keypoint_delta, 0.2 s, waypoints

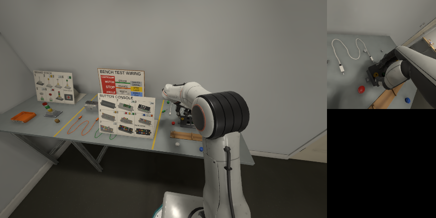R 151 618 641, 0 100 1, 90 0 44, 33, tips 21 40 176, 33 94 178, 9 93 178, -14 57 93, -30 55 84. Base. Head 8 41. Camera 1578, 0 66 75, 100 0 0

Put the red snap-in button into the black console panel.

R500500500477501489523500511t500468503i497535503m499473466r500500500l500500500 B500500500 E499500
